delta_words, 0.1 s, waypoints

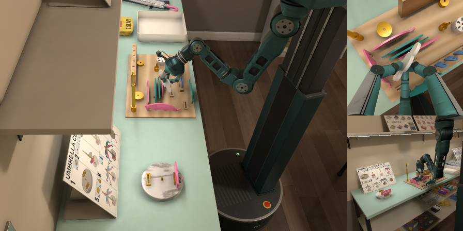R 46 1049 1239, -26 93 24, 81 7 58, 2, tips 0 -13 153, 6 4 151, -6 4 151. Base. Camera 1183, 5 72 69, 100 -7 0

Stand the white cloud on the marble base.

R left 27 up 11 near 37 tipaway 21 ccw 24 tipleft 5 close 2t500517491i485491490m515491489 B500500500
